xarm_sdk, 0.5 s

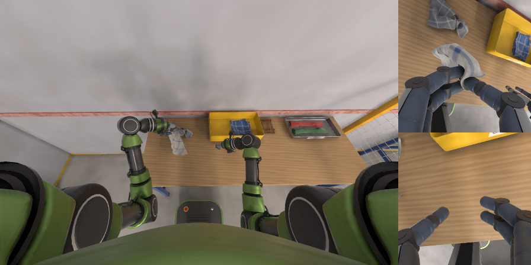R 461 -160 202, 24 8 -97, -8 -99 -11, 43, tips 0 -31 146, 12 30 146, -12 30 147. L 490 155 371, 35 -25 -90, 19 -93 32, 0, tips 0 5 141, 12 -8 144, -12 -6 144. Base. Head 0 58. Camera 102 0 978, 53 0 -85, 0 -100 0
right.set_servo_cartesian([460.8, -159.6, 201.8, -173.6, -13.3, -6.3])
right.set_gripper_position(292)
right.move_thumb(0.0, -30.8, 145.8)
right.move_index(11.5, 29.6, 146.5)
right.move_middle(-11.5, 29.6, 146.8)
left.set_servo_cartesian([490.3, 155.4, 370.6, 160.3, -16.0, 17.0])
left.set_gripper_position(0)
left.move_thumb(0.0, 5.3, 141.1)
left.move_index(11.5, -7.7, 143.8)
left.move_middle(-11.5, -6.1, 144.1)
base.move(0.0, 0.0, 0.0)
head.move(0.0, 58.1)

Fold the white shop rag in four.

right.set_servo_cartesian([460.6, -159.7, 201.9, -173.6, -13.3, -6.3])
right.set_gripper_position(294)
right.move_thumb(0.0, -31.2, 145.7)
right.move_index(11.5, 29.7, 146.5)
right.move_middle(-11.5, 29.7, 146.8)
left.set_servo_cartesian([504.2, 107.6, 447.4, 153.0, -18.4, 19.1])
left.move_thumb(0.0, -14.2, 129.3)
left.move_index(11.5, 10.3, 134.8)
left.move_middle(-11.5, 10.6, 135.8)
base.move(-0.1, 0.1, 0.0)
